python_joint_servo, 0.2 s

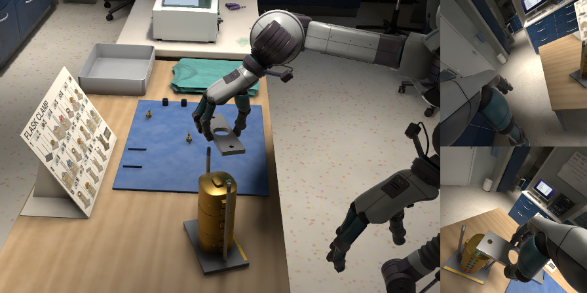R joints 117 27 -73 107 59 -89 62, 736 62 303, 5 0 -100, 97 23 5, 52, tips 22 20 153, 34 92 154, 9 93 155. L joints 83 111 -37 136 81 -73 58, 476 491 321, 1 0 -100, -92 -39 -1, 119, tips 22 14 152, 30 -130 154, 6 -130 154. Torso joints 433. Base. Camera 792 1243 1019, -4 -84 -54, -100 2 4
right.servo_j([2.049, 0.471, -1.272, 1.872, 1.022, -1.559, 1.084])
right.gripper.move(0.052)
right.move_thumb(0.022, 0.020, 0.153)
right.move_index(0.034, 0.092, 0.154)
right.move_middle(0.009, 0.093, 0.155)
left.servo_j([1.443, 1.933, -0.653, 2.370, 1.417, -1.277, 1.008])
left.gripper.move(0.119)
left.move_thumb(0.022, 0.014, 0.152)
left.move_index(0.030, -0.130, 0.154)
left.move_middle(0.006, -0.130, 0.154)
torso.move(0.433)
base.move(0.000, 0.000, 0.000)

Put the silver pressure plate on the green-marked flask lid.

right.servo_j([2.055, 0.368, -1.285, 1.761, 1.010, -1.540, 1.062])
right.gripper.move(0.037)
right.move_thumb(0.023, 0.057, 0.144)
right.move_index(0.032, 0.075, 0.151)
right.move_middle(0.008, 0.075, 0.149)
left.servo_j([1.439, 1.936, -0.672, 2.374, 1.407, -1.263, 1.012])
torso.move(0.439)
